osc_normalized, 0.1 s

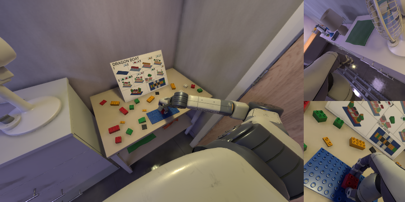R 448 -314 34, 0 0 -100, 100 -4 0, 26, tips 15 25 124, 23 66 125, 7 66 125, -10 42 56, -22 42 51. L 323 242 522, -5 4 -100, -45 -89 -2, 96, tips 15 12 123, 21 -106 124, 4 -106 125, -13 -107 122, -28 -104 102. Base. Head -29 48. Camera 119 -38 600, 58 -33 -74, -49 -87 0

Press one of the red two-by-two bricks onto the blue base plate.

[-0.005, -0.001, -0.005, 0.000, 0.000, 0.000, 0.77, 0.000, 0.000, 0.000, 0.000, 0.000, 0.000, 0.000, 0.000, 0.000, 0.000, 0.000, 0.000, 0.000, 0.000, 0.000, 0.000, 0.000, 0.000, 0.000, 0.000, 0.000, -1.00, 0.000, 0.000, 0.000, 0.000, 0.000, 0.000, 0.000, 0.000, 0.000, 0.000, 0.000, 0.000, 0.000, 0.000, 0.000, 0.000, 0.000, 0.000, 0.000, 0.000]
